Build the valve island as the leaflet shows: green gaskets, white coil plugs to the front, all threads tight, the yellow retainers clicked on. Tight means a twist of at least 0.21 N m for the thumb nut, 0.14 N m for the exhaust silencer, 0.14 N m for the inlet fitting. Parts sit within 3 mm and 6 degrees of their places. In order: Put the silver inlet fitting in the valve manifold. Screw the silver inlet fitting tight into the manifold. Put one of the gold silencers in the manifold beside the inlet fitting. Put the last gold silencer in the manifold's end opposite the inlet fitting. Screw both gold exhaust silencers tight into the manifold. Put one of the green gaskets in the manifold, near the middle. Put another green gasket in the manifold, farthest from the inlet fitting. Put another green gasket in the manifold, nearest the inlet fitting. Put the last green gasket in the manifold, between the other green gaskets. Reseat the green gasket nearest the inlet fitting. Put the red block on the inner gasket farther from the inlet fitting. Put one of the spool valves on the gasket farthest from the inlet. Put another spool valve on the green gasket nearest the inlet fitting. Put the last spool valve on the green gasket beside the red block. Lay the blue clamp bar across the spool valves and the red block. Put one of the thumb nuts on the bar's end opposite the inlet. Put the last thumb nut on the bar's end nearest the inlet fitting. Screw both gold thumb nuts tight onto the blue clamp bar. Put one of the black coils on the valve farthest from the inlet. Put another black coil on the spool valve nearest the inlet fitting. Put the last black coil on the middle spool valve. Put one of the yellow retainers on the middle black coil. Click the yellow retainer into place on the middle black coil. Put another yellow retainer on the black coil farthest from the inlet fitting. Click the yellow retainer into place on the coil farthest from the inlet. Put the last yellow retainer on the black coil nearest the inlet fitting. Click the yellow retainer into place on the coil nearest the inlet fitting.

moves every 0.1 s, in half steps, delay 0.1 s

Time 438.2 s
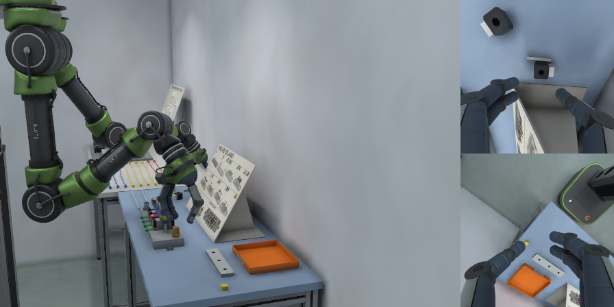C512 R469607546500600500412500547035t500474646i512526646m488526647e381599556 L467648763504599486595501531054t500536645i512465647m488465646e390579703

L503516501502498499500
hold
hold
hold
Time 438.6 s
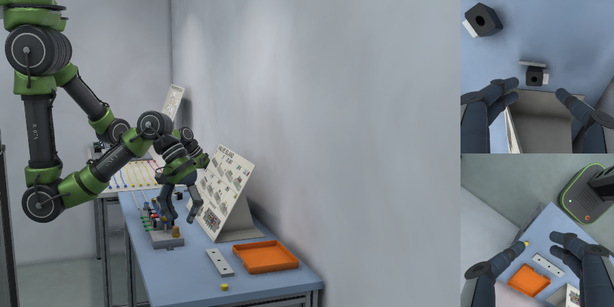C512 R469607546500600500412500547035t500474646i512526646m488526647e381599556 L468651764504599487595500533054t500536645i512465647m488465646e390578704

L496510500500498500500
L494520501
L494536501501496497500
L494544501501496497500
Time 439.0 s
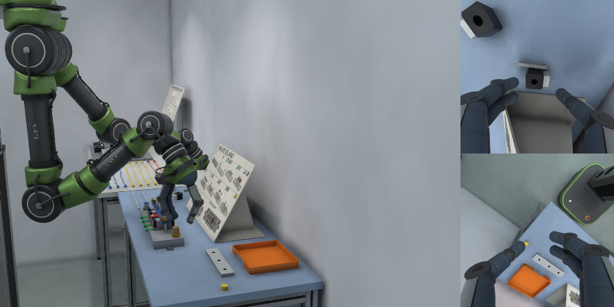C512 R469607546500600500412500547035t500474646i512526646m488526647e382599556 L467654764504599487594500534054t500536645i512465647m488465646e390578704

L496544500
L498536501
L500520500
hold
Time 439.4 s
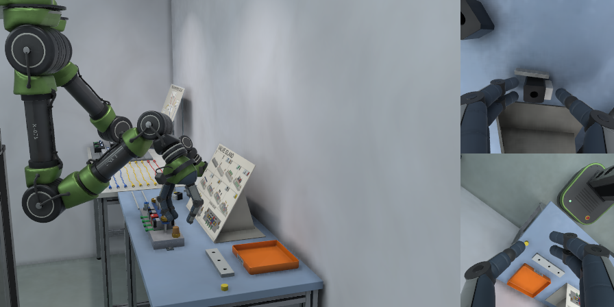C512 R469607546500600500412500547035t500474646i512526646m488526647e382599556 L467661765505599487594500535054t500536645i512465647m488465646e392576706

hold
hold
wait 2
L496498497
hold
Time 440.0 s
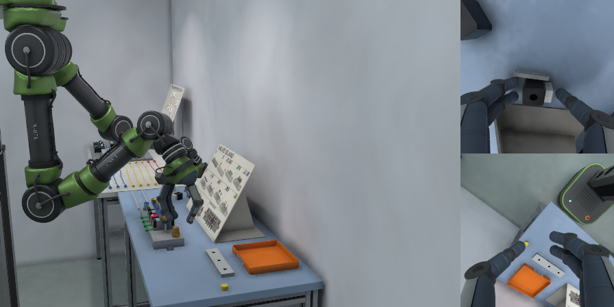C512 R469607546500600500412500547035t500474646i512526646m488526647e382599556 L467661764505599487594499535054t500536645i512465647m488465646e392576706

hold
hold
L499496498t500496500i500504500m500504500
Lt500495500i500505500m500505500
Lt500495500i500505500
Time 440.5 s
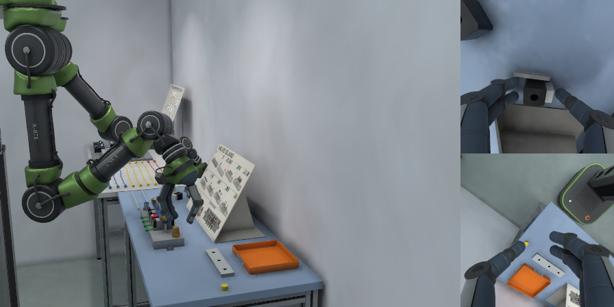C512 R469607546500600500412500547035t500474646i512526646m488526647e382599556 L467661764505599487594499535049t500533645i512468647m488467646e392576706

Lt500495500i500505500m500505500
Lt500495500i500505500m500505500
Lt500495500i500505500m500505500
Lt500495500i500506500m500505500
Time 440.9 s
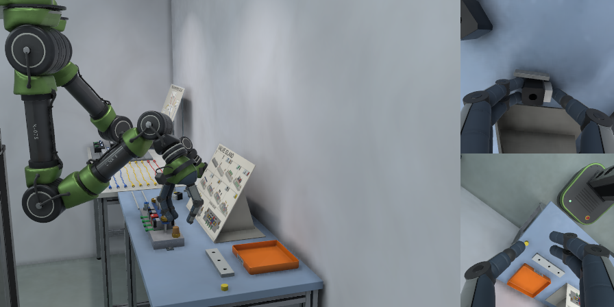C512 R469607546500600500412500547035t500474646i512526646m488526647e382599556 L467661764505599487594499535038t500528646i512473647m488473647e392576706

Lt500497499i500503499m500502500
Lt500491497i500507498m500506498
Lt500485495i500511496m500511497
Lt500484495i500513497m500512497
L497488499t500484495i500514496m500513497
